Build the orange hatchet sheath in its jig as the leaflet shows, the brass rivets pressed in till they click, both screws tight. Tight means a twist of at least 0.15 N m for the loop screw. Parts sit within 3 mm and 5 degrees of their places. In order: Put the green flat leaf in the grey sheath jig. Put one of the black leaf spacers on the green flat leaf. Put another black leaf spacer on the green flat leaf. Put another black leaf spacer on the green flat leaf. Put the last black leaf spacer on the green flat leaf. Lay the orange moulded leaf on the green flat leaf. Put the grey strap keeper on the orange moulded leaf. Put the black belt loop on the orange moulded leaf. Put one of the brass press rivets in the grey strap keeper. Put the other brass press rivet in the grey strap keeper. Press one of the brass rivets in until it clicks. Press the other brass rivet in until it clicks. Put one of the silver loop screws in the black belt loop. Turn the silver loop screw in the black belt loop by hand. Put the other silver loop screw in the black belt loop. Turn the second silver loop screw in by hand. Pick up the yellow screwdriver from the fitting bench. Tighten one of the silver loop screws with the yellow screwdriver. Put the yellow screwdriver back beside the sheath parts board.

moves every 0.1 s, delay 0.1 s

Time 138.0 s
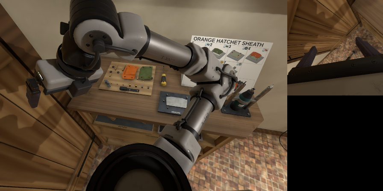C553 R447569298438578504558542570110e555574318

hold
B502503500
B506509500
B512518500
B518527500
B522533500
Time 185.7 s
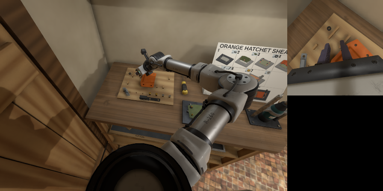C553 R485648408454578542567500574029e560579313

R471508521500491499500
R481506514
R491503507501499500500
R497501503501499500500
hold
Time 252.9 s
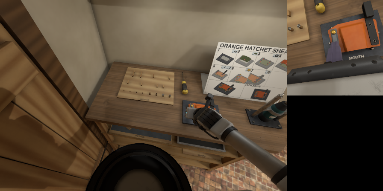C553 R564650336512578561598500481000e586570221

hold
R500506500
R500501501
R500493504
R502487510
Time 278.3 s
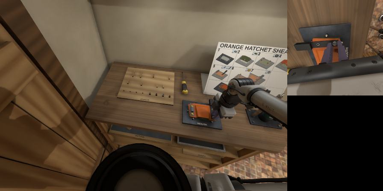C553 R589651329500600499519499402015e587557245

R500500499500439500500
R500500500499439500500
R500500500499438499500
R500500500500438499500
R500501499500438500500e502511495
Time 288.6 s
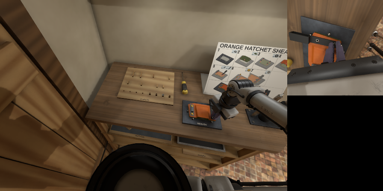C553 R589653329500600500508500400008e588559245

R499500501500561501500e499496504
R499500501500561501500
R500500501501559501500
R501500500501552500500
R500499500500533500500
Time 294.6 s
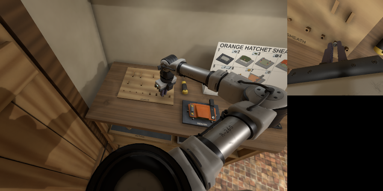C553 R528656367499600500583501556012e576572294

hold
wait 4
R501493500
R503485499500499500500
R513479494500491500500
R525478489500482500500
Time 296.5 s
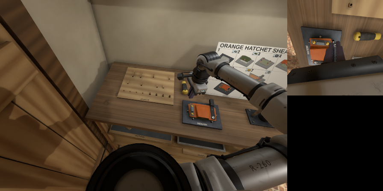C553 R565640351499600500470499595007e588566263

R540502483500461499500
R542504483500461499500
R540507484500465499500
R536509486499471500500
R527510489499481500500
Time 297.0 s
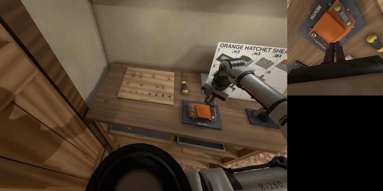C553 R585642343499600500418499557007e589569253

R519508493500490499500
R509505497
hold
R500500500500500500500
hold
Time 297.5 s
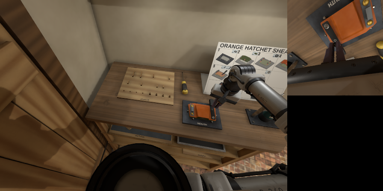C553 R592645341500600500411500545007e589570251

R500501500
R499506499
R499511499
R499511499
R499509500
R500506500
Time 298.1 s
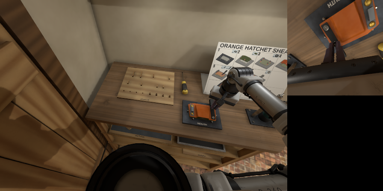C553 R591649340500600500411500545007e590572251

R501505501
R501504502
R501503502
R500502500
R500502499
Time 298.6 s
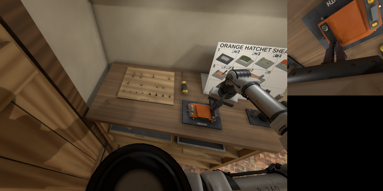C553 R592651341500600500411500545007e590573252

R499502499
hold
hold
hold
R499500499500518501500e500503498
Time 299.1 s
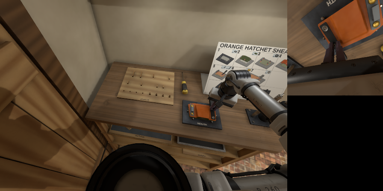C553 R592652341500600500411500545007e590574252

R499500499500537501500
R499500499500550501500
R499500499500554501500
R499500499500556501500
R499500499500556501500
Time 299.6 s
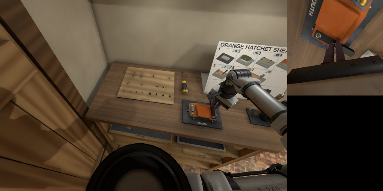C553 R592651341500600501463500593007e589572252

R499500499500557501500e500500499
R499500499500557501500
R499500499500556501500
R499500500500556501500
R499500500500556501500
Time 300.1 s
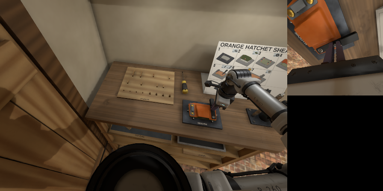C553 R592651341500600500557500582007e589571252

R499500500500556501500e500499500
R499500500500556501500
R499500500500556501500
R499500500500553501500
R499500500500547500510
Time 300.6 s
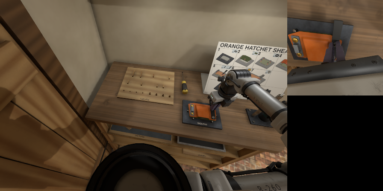C553 R592651341500600500600500497007e589571253

R499500500500529500506
R499500500500511500500
hold
R500499500500497500500
R500496500500480500500
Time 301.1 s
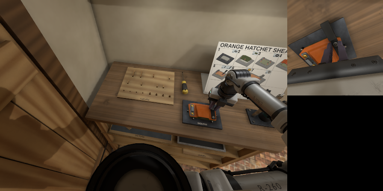C553 R591651341500600500593500464013e589570253

R500493500500461500500
R500492500500448500500e500501497
R500493500500442499500e500502497
R500497500500440499500e501504498
R500498500500440499500
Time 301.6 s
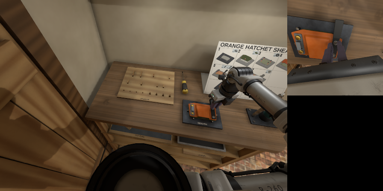C553 R591648341500600500592500540013e589570252

R500500499499441500500
R500502499499440500500
R500500500500440500500
R500500500500440500500
R500500500500440499500
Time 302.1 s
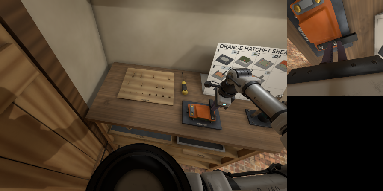C553 R591650341499600500510500600013e590573251

R500500500500440499500e500504498
R501503500500440500500
R501505500499441500500
R500507500500444499500
R500508500500450499487
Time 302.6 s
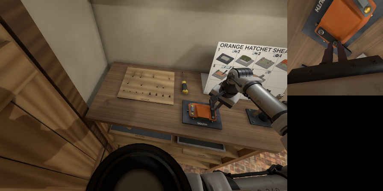C553 R592650341499600500418500557013e590574251

R500506500500469500500
R500502500500488500500
hold
hold
hold
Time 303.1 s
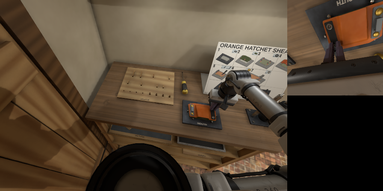C553 R592652341500600501403500523007e590575251

R500500500499503500500
R499500500500520500500
R499499500500539500500
R499499500500553501500
R499500500500558501500e500501500
R499500500500559501500
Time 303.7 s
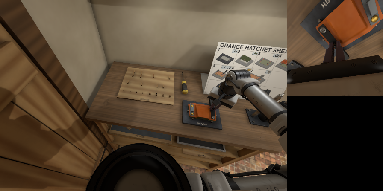C553 R592652341500600500431500573007e590574252

R499500500500560501500
R499500500500560501500
R499500499501560500500
R499500499501560500500e500500498
R499500499500560501500
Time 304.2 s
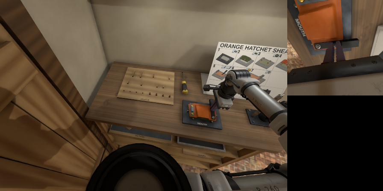C553 R592652341500600500530500595007e590574252

R499500500500560501500
R499500499500560501500
R499500499500559501500
R499500499500559501500e500500499
R499500500500556501500
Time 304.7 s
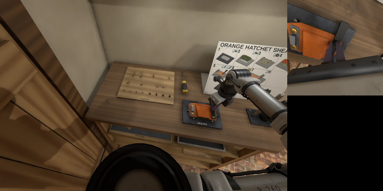C553 R592651341500600500598500521007e589572252

R499500500500550501510
R499500499500531500506
R499500499500512500500
hold
hold
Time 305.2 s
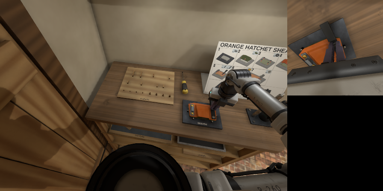C553 R592651341500600500593500463013e589572252

hold
R500500500500497500500
R500497500500480500500
R500493500500461500500
R500492500499448500500
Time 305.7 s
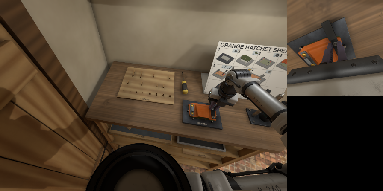C553 R591650341500600500598500481013e589571252

R500493500499443499500
R500496500500440499500
R500499500500440500500
R500500500500440500500
R500500500500440500500
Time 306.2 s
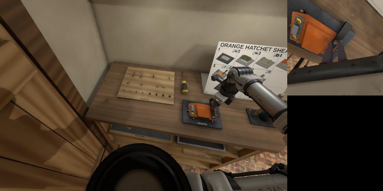C553 R591648341500600500567500574013e589571252

R500500500500440499500
R500500500499440499500
R500500500499440499500e500504500
R500501500500440500500
R500503499500441500500
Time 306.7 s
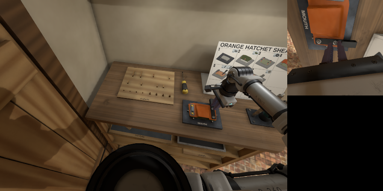C553 R591647341500600500467500595013e590572251

R501504500500441500500
R501507500499444499500
R500508500500450499487
R500506500500469500500
R500502500500488500500
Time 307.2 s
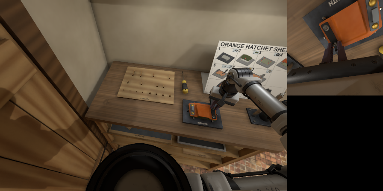C553 R592650341500600500404499528013e590574251

R500500500
hold
hold
hold
hold
R500500500500520500500
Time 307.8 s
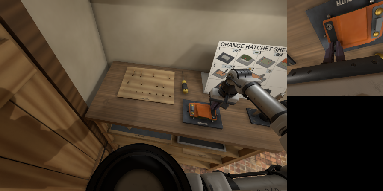C553 R592650341500600500403500524008e590574251

R499500500500540501500
R499500500500553501500
R499500500500557501500
R499500500500560501500
R499500500500560501500
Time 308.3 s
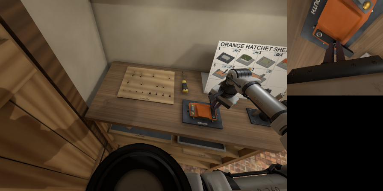C553 R592650341500600500457500590008e590573252

R500500500500560500500
R500500500500560500500
R500500499500560500500e500500499
R499500499501560501500
R499500499501560501500
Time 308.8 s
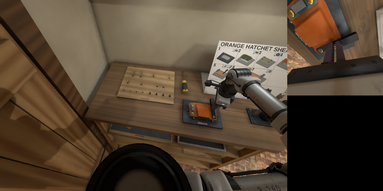C553 R592650341500600500558500581008e589572252

R499500499500560501500
R499501499499560501500
R499501499499559501500
R499500499500556501500
R499500499500550501510
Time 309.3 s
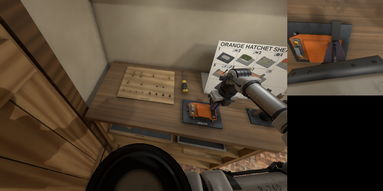C553 R592650341500600500600500490008e589570252

R499500499500531501506
hold
R500500500500502500500
R500499500500497500500
R500497500499480500500e500502499
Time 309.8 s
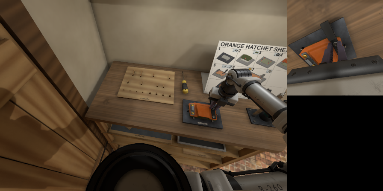C553 R591650341500600500594500465014e589570252

R500493500499461500500
R500493500500448499500
R500493500500442499500
R500496500500440500500
R500498500500440500500
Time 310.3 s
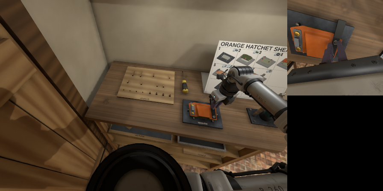C553 R591647341500600500587500549014e589570252

R500500499500440500500
R500500499500440499500
R500501500499440499500
R500501500499440499500
R500500500500440500500
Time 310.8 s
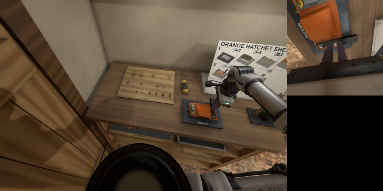C553 R591647341500600500499500600014e589571251

R500500500500441500500
R500503500500441500500
R500506500499441499500
R501507500499443499500e501509500
R501507500500450500486
